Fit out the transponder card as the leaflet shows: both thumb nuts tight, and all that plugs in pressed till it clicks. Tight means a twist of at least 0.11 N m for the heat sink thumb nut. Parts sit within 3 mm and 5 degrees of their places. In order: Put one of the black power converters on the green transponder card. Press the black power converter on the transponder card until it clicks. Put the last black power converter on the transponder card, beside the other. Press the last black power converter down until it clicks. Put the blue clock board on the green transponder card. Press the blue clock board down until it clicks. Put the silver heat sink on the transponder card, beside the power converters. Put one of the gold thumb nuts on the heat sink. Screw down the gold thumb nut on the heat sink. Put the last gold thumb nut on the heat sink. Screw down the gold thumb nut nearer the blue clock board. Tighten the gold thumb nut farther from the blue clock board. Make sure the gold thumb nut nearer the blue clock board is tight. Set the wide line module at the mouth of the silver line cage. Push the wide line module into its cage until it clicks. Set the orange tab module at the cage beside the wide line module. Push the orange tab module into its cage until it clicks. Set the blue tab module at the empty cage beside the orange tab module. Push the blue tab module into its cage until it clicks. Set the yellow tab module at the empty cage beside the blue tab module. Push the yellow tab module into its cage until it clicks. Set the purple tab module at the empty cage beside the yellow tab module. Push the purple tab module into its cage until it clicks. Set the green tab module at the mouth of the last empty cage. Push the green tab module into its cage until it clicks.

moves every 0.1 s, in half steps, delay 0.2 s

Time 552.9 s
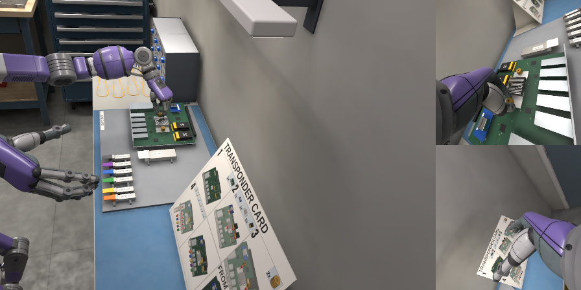C538 R451600367572527564557530424096t515488623i521606624m504606625r487607622e383636311 L465689539500600500419500559003t515466624i516440624m506455563r490457556e381647527

Lt502489497i502510497
L500500500500496500500t500501500i499499500m500500499r500500499
L500500500500466500500t501502500i498497500m500500499
L500500500500432500500i499497500
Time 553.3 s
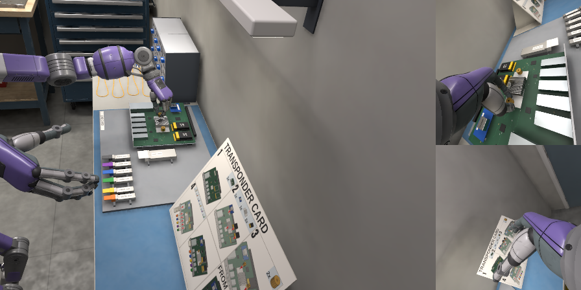C538 R451600367572527564557530424096t515488623i521606624m504606625r487607622e383636311 L466689539500600500419500558003t514467624i517441624m506455563r490458556e381647528

L499500502500410500500t502500500
L500500500500402500500
L500502500500396500500
L501500498498392499500
